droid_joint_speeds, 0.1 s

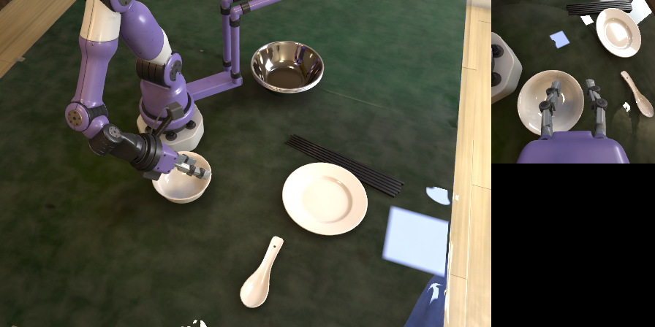R joints 51 15 134 -53 54 57, 183 -6 83, 5 69 -73, 93 22 28, 42. Camera 680 -149 797, -52 27 -81, 44 90 1

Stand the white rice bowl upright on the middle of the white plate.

[0.24, 0.34, -0.44, -0.37, -0.01, 1.82, 0.49]
